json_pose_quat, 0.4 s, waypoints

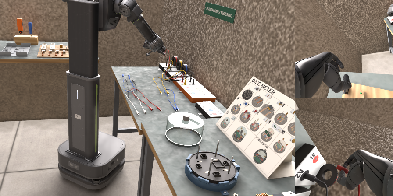R 607 -283 126, 37 -78 -50, 92 38 8, 2, tips 15 28 90, 15 47 92, 5 37 52, -9 36 47, -19 35 43. L 394 347 350, 0 0 -100, -99 17 0, 11, tips 15 -23 91, 14 -56 92, 5 -37 63, -9 -34 56, -18 -33 50. Base. Camera -1530 -1152 731, 83 39 -40, 46 -89 8
{"right": {"position": [0.607, -0.283, 0.126], "rotation": [0.434, 0.499, 0.708, -0.248], "gripper": 0.002, "thumb": [0.015, 0.028, 0.090], "index": [0.015, 0.047, 0.092], "middle": [0.005, 0.037, 0.052], "ring": [-0.009, 0.036, 0.047], "little": [-0.019, 0.035, 0.043]}, "left": {"position": [0.394, 0.347, 0.350], "rotation": [0.000, -0.644, 0.765, -0.001], "gripper": 0.011, "thumb": [0.015, -0.023, 0.091], "index": [0.014, -0.056, 0.092], "middle": [0.005, -0.037, 0.063], "ring": [-0.009, -0.034, 0.056], "little": [-0.018, -0.033, 0.050]}, "base": [0.000, 0.000, 0.000]}

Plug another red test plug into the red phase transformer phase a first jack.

{"right": {"position": [0.618, -0.286, 0.082], "rotation": [0.480, 0.461, 0.703, -0.252], "gripper": 0.000, "thumb": [0.016, 0.038, 0.086], "index": [0.017, 0.038, 0.086], "middle": [0.005, 0.038, 0.053], "little": [-0.018, 0.035, 0.044]}, "left": {"rotation": [0.002, -0.641, 0.767, 0.001], "index": [0.014, -0.056, 0.091], "middle": [0.005, -0.036, 0.062], "ring": [-0.009, -0.034, 0.055], "little": [-0.018, -0.033, 0.049]}, "base": [0.000, 0.000, 0.001]}
